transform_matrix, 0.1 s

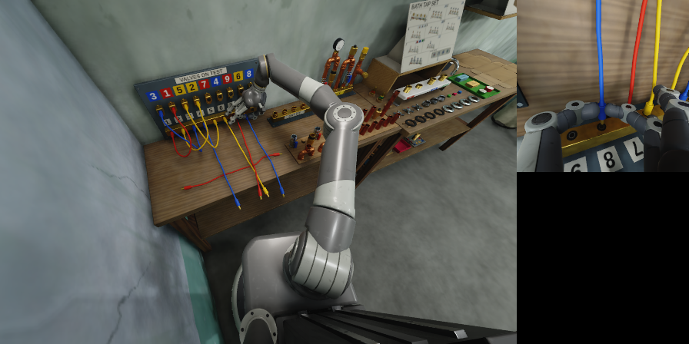R 777 123 60, 6 35 -93, -25 91 33, 6, tips 0 -17 158, 30 94 176, 0 13 161, -30 95 176. Base. Camera 11 149 692, 56 -6 -83, -11 -99 0
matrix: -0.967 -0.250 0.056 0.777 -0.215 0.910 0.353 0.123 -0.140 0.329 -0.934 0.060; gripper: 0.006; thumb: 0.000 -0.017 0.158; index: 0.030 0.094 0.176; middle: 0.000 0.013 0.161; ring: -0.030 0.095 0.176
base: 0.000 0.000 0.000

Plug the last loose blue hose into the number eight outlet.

matrix: -0.965 -0.253 0.064 0.788 -0.215 0.911 0.352 0.126 -0.148 0.326 -0.934 0.059; gripper: 0.000; thumb: 0.000 -0.011 0.154; index: 0.030 0.094 0.177; middle: 0.000 0.003 0.156
